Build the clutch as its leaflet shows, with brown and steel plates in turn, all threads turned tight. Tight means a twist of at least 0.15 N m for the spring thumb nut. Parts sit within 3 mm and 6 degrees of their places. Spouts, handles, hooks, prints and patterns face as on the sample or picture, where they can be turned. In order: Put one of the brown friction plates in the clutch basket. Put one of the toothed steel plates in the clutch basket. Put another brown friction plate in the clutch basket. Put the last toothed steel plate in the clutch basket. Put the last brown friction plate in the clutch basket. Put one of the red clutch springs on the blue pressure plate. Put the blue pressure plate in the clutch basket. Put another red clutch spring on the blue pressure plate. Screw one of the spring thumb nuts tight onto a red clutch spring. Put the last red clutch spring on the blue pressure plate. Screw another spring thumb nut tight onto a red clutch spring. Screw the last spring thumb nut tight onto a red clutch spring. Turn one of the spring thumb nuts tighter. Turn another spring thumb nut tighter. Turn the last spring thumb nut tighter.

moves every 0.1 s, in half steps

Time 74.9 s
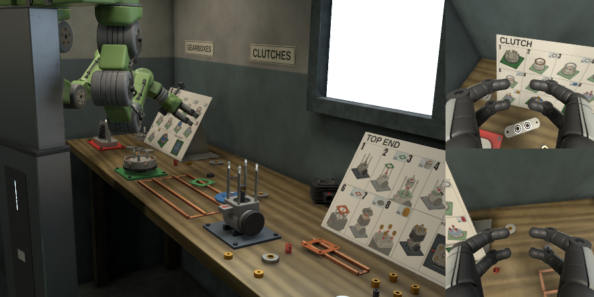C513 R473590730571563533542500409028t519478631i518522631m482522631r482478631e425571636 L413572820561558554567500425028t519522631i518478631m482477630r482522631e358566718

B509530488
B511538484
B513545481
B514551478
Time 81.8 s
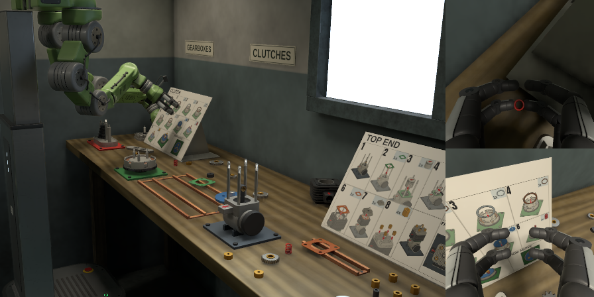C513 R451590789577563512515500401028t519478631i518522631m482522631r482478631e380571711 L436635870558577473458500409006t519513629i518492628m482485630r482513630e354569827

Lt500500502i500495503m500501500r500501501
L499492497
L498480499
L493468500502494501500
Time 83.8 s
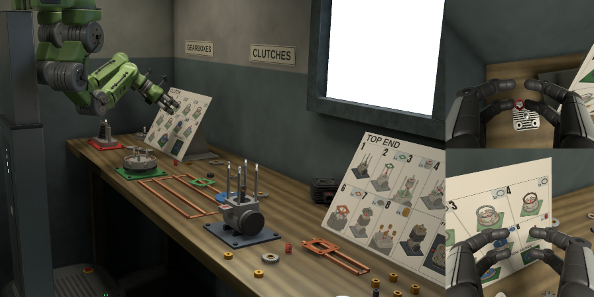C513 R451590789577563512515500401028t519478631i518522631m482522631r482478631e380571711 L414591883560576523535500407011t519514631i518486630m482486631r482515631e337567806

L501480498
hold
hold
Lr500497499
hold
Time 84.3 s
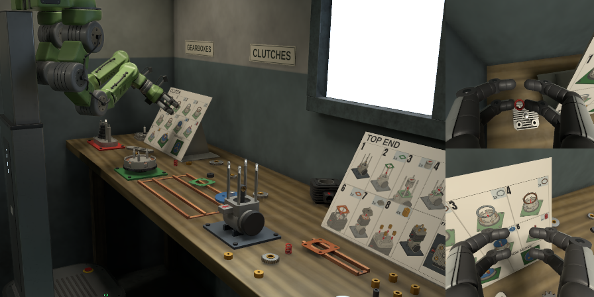C513 R451590789577563512515500401028t519478631i518522631m482522631r482478631e380571711 L414590883560577523535500406011t519514631i518486630m482486631r482514630e337566807

B499498501
Lm500504499 B494493504
L498498496 B488485508
Lr500496499 B481477512
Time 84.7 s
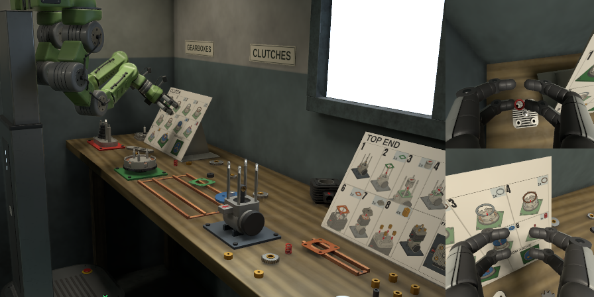C513 R450590788577563512516499401028t519478631i518522631m482522631r482478631e379571708 L412591882560577523536500407011t519514631i518486630m482486631r482515631e336566803

B475469516
B470462519
B465455522
Lm500504498r500496498 B462451525
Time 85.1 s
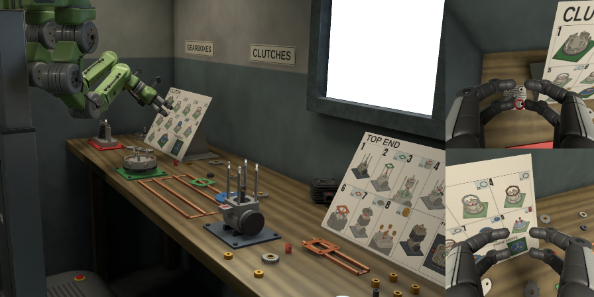C513 R445590774576562517521500402028t519478631i518522631m482522631r482478631e379571691 L401590865559577526541500409011t519514631i518486630m482486631r482514631e330566784

B459447527
B458445528
B456443529
B456443529
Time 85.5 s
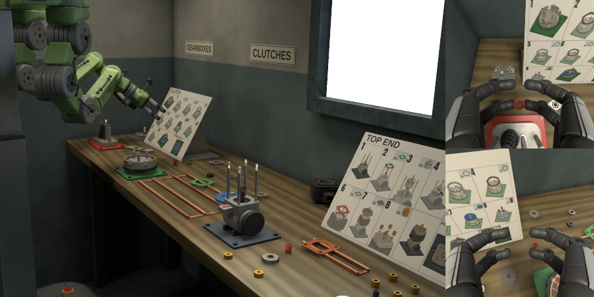C513 R439590754575562523529500404028t519478631i518522631m482522631r482478631e380571667 L388590842556577531548500412011t519514631i518486630m482486631r482514631e324566755

Lr500496498 B457444529
B459447527
Lm500504497 B462451525
B465456523
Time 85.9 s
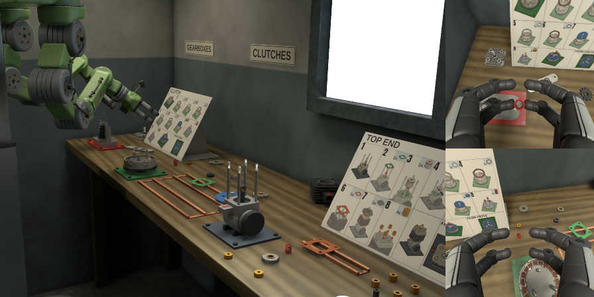C513 R434590734573562529537500407028t519478631i518522631m482522631r482478631e382571643 L377590818554576536555500416011t519514631i518486630m482486631r482514631e320566727

B470462520
B475468516
B481475512
B487484509
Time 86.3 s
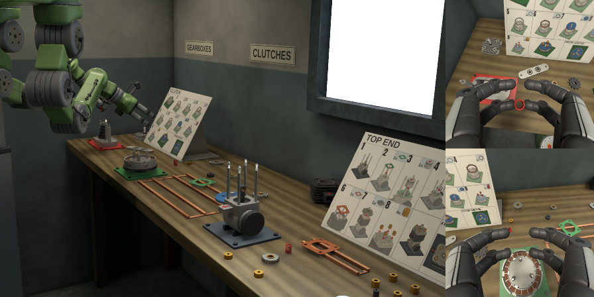C513 R433589721571562532541500409028t519478631i518522631m482522631r482478631e385571628 L371589802552576538559500419011t519514631i518486630m482486630r482514631e318566708

B493492505
Lm500504499
hold
Lr500496497
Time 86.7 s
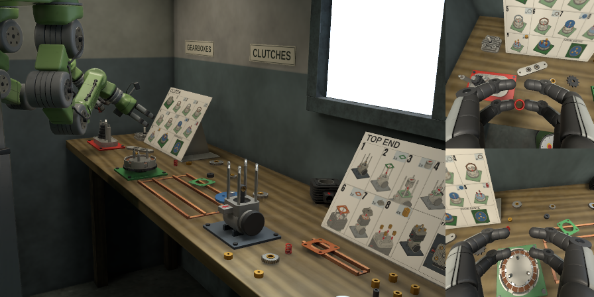C513 R432590720571563533542500409028t519478631i518522631m482522631r482478631e385571625 L370590800551577539560500420011t519514631i518486630m482486631r482514631e318566706

hold
hold
Lr500496498
Lr500496499
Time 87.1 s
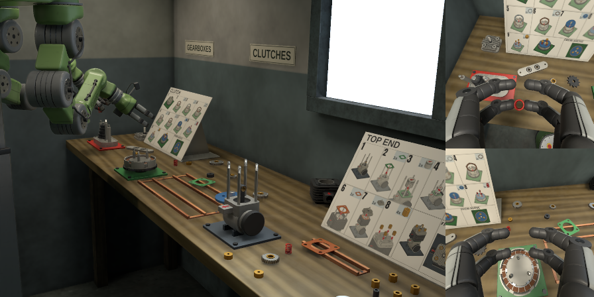C513 R432590720571562533542500409028t519478631i518522631m482522631r482478631e385571625 L370590800552577538560500420011t519514631i518486630m482485631r482514630e318566705

hold
R500500500 L500500500
hold
Lm500505498
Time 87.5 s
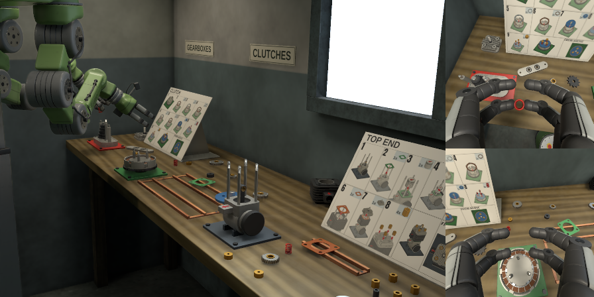C513 R432590720571563533542500409028t519478631i518522631m482522631r482478631e385571625 L370590800552577538560500420011t519514631i518486630m482486631r482514630e318566706

hold
R514504495504506507500
R534514493512516519500
R559526490518528532500 Lr500496499
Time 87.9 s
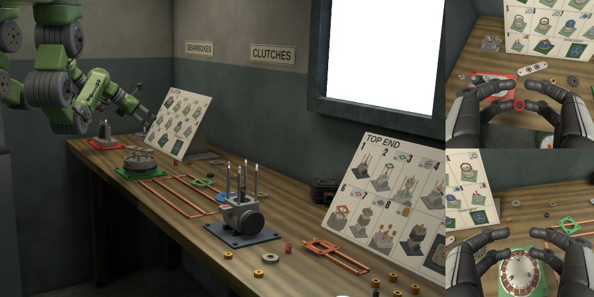C513 R435591720569566531537505407028t519478631i518522631m482522631r482478631e386572626 L370590800552577539560500420011t519514631i518486630m482486631r482514630e318566705

R578536488522538542500
R590540480523544546500
R591538469523546546500
R587538450519548542500
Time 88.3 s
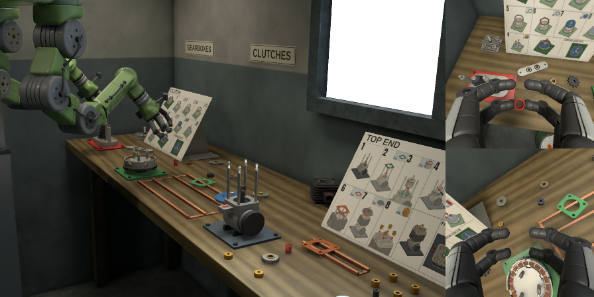C513 R452600716554581525503527404028t519478631i518522631m482522631r482478631e391572632 L370590800552577538560500420011t519514631i518486630m482486631r482514631e318566706

R582534433517548539500
R579532417513546535500
R577528403511544530500
R574528395509544527500 Lr500495498
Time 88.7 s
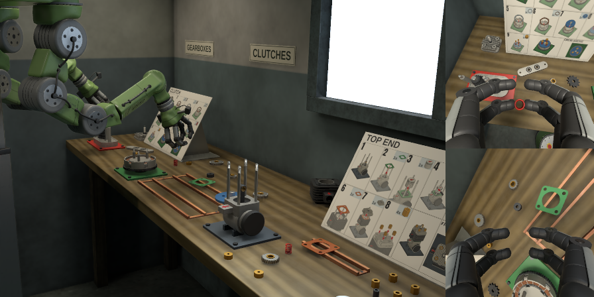C513 R469607700539590518464533412028t519478631i518522631m482522631r482478631e397573632 L370590800552577538560500420011t519514631i518486630m482486631r482514631e318566705

R575528389506544527500
R575528389504544526500
R575528389503546527500
R572528389502546526500 Lr500495497
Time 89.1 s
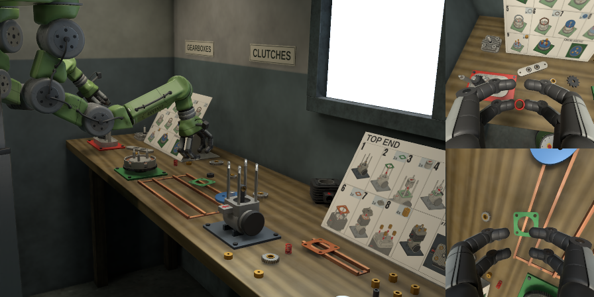C513 R484614677525596512433526430028t519478631i518522631m482522631r482478631e405572630 L370590800552577538560500420011t519514631i518486630m482486631r482514631e318566705

R573528387500546524500
R573528390496546522500
R572528392495546521500
R566526400493542520500 Lr500496498
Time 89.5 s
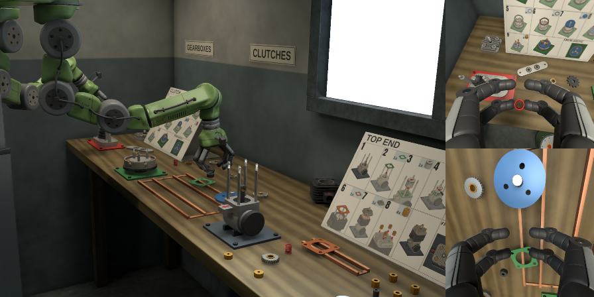C513 R499620654510599506411512456028t519478631i518522631m482522631r482478631e420569628 L370590800552577538560500420011t519514631i518486630m482486631r482514630e318566705

R558522412494538517500
R546514431494530511500
R531510450495522507500 Lm500504497
R517506471496512504500
